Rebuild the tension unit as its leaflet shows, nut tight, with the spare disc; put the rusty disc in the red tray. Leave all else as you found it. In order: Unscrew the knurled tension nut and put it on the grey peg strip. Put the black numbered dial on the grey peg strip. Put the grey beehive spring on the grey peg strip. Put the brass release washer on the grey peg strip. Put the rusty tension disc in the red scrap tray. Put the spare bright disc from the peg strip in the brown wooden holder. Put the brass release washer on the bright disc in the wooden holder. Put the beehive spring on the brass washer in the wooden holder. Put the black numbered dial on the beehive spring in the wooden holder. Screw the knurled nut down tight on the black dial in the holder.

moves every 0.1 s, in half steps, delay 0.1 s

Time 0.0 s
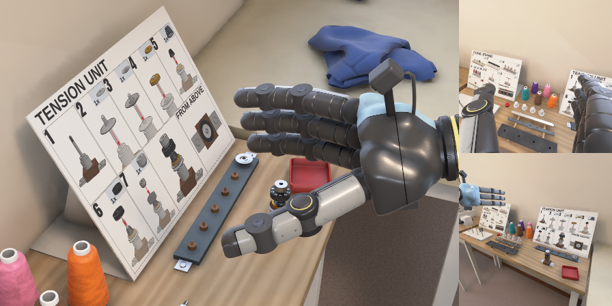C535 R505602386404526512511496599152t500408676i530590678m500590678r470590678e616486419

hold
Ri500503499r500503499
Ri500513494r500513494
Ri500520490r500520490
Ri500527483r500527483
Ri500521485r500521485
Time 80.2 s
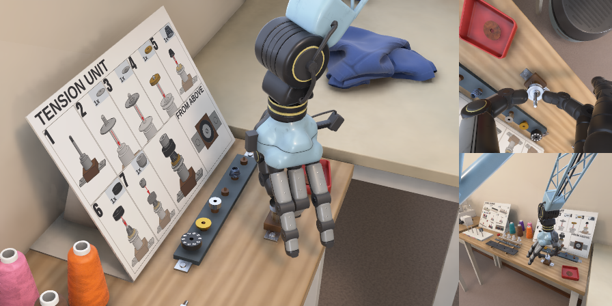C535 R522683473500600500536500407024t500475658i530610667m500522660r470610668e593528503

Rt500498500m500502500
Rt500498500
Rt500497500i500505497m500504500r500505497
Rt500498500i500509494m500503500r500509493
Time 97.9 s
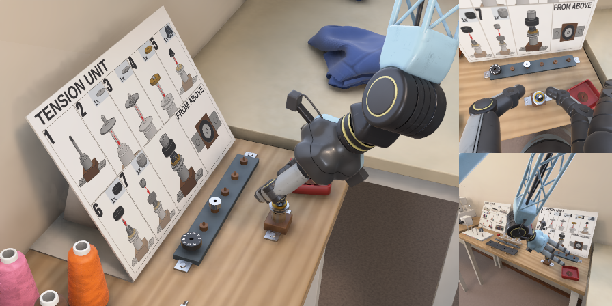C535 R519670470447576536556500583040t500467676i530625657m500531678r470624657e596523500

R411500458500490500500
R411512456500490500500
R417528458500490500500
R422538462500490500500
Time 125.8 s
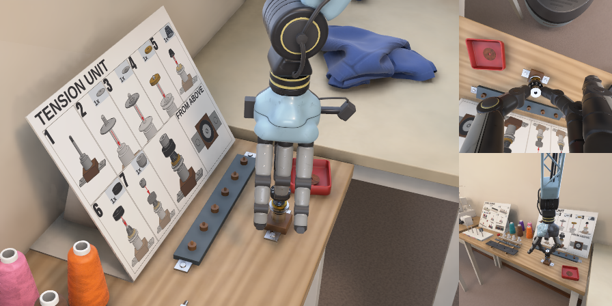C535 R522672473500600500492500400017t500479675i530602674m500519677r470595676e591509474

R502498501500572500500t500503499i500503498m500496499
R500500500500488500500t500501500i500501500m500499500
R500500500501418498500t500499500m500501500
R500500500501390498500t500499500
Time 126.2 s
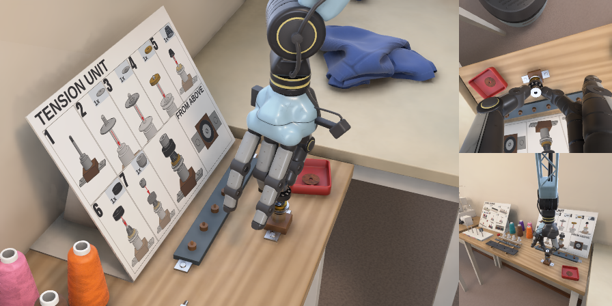C535 R522672473500600500442500418017t500479676i530601674m500520678r470595676e589507468

R498500499500386500500t500498500m500501500
R500500500500388500500i500499501e517514548
R500500500500390500500t500498500i500504498m500501500r500505497
R499500497500394500500m500501500
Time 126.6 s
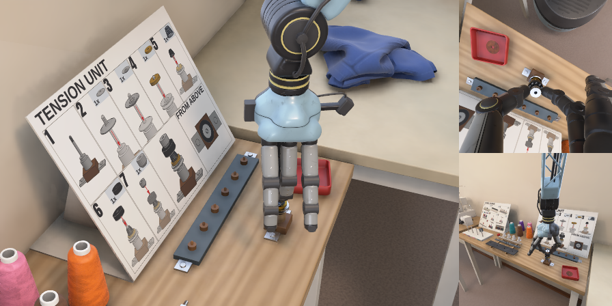C535 R522672473500600500517500401021t500477676i530603673m500521678r470595676e592510479

R500500500500396500500i500508494r500511494
R499500502500396500500t500499500i500513491m500501500r500514492
R500500500500396500500t500499500i500515489r500519488
R500500500500398500500i500511491m500501500r500516489
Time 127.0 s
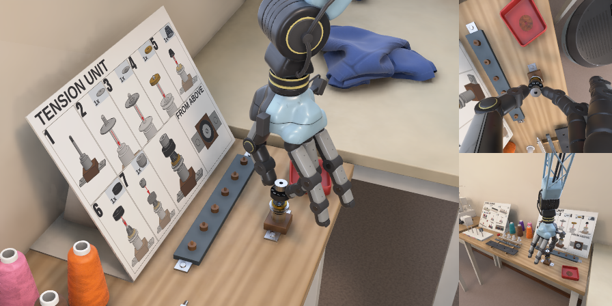C535 R522672473500600500574500433023t500476676i530608670m500522678r470603672e596514489

R501500498500400500500i500506495r500512492
R501500498500400500500i500505496r500506495
R501500498500400500500r500503497
R500500500500402500500i500504496r500502498
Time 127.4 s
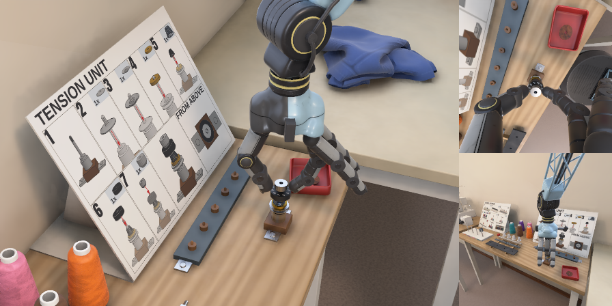C535 R522672473500600500600500500025t500475676i530620661m500523678r470622659e599520499

R500500500500404500500
R500500500500404500500i500504497
R500500500500404500500i500503497
R500500500500404500500i500503497
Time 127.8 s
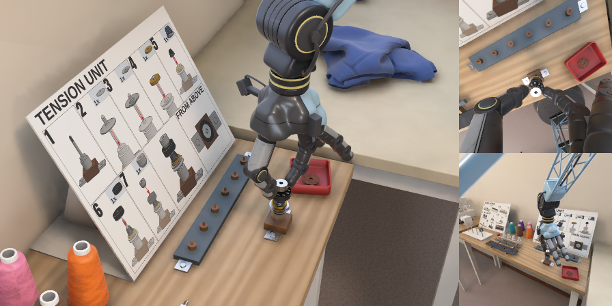C535 R522672473500600500576500564025t500475676i530621660m500523678r470624657e603527509

R501500498500406500500
R502500501500408500500
R502500501500408500500
R502502501501408498500
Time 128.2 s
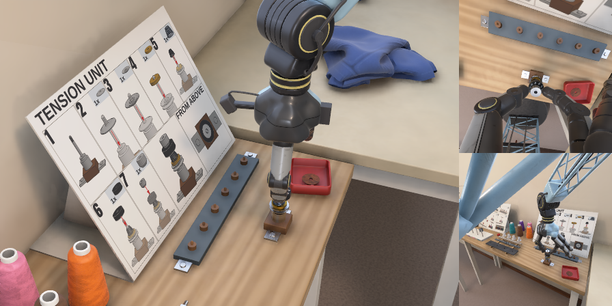C535 R522672473500600500511500599025t500475676i530624657m500523678r470624657e606535517

R500500500501408498500
R500500500500410500500t500503500m500497500
R500500500500412500500t500505500m500496500
R499500502500414500500t500505500m500496500
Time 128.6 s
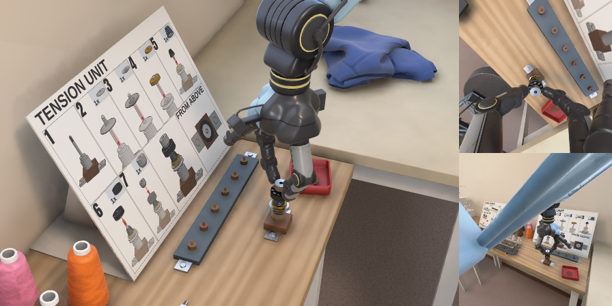C535 R522672473500600500448500585024t500475676i530625657m500523678r470624657e608542523

R500500500500440500500t500501500m500499500
Rt500503499i500497503m500494498r500497503
R500500500500496500500t500505498i500493506m500492497r500494505
Rr500493506
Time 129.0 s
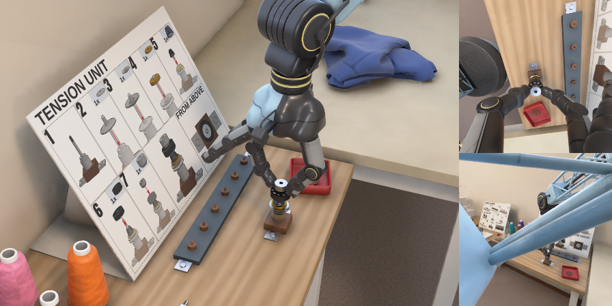C535 R522672473500600500417500556019t500478676i530625657m500520678r470624657e609547527

Ri500492506m500494499r500492506
Rt500503499i500492506m500497499r500492506
R500500500500506500500i500492505r500492506
R500500500500536500500m500496499r500494504
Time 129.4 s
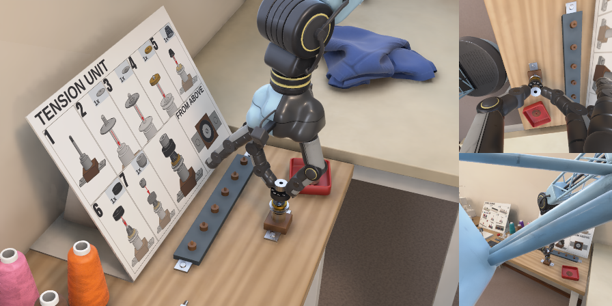C535 R522672473500600500417500556017t500479676i530615665m500519678r470615665e609547527

R501500498500568500500i500497502r500497502
R499500497500586500500
R499500497500590500500
R500500500500590500500t500504499i500498501m500494498r500498501
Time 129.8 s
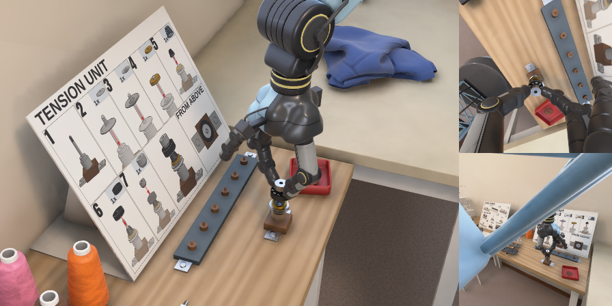C535 R522672473500600500445500584018t500479676i530610668m500520678r470609669e608542523

R500500500500592500500i500496502m500493498r500496502
R500500500500592500500t500505498i500494503m500492497r500494504
R500500500499592502500i500493504m500492497r500493504
R498500499499594502500i500493504r500492504
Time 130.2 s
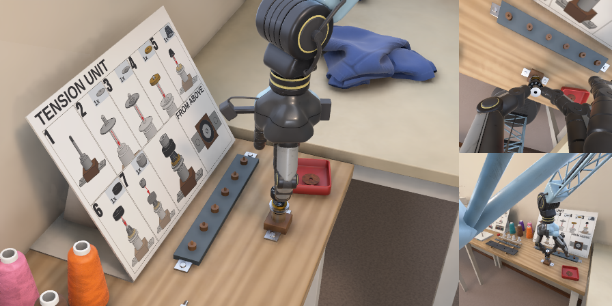C535 R522672473500600500507500600017t500479676i530605671m500519678r470606670e605535517

R500500500500596500500i500493504r500494503
R498500499500596500500i500495503r500495503
R498498499500594500500
R500500500499596502500
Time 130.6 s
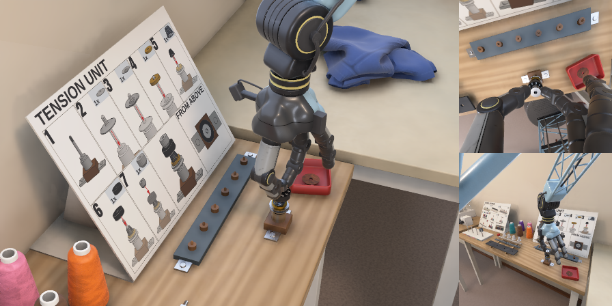C535 R522672473500600500568500573016t500479675i530598675m500519678r470598675e603527509

R500500500500598500500i500498500r500498501
R500498500500600500500
R498500499500600500500
R500500500500600500500
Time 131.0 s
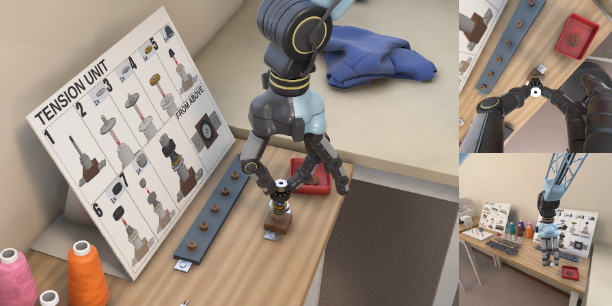C535 R522672473500600500599500512017t500479675i530595676m500519678r470595676e600521500

R499500502500600500500
R499500502500602500500
R500498500500604500500
R500500500500604500500
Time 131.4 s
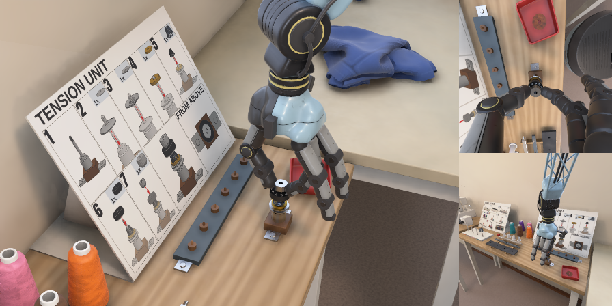C535 R522672473500600500582500443017t500479675i530595676m500519678r470595676e596515490

R500500500500606500500
R502500501500608500500
R500500500500608500500
R502500501500608500500
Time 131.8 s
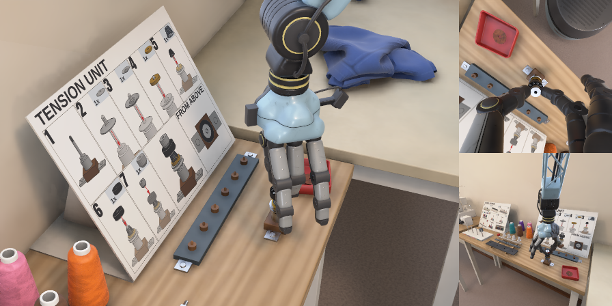C535 R522672473500600500521500402017t500479675i530595676m500519677r470595676e593511480

R502500501500610500500
R502500501500612500500
R500500500500572500500t500503500m500495499
R500500500500488500500t500501500m500499500
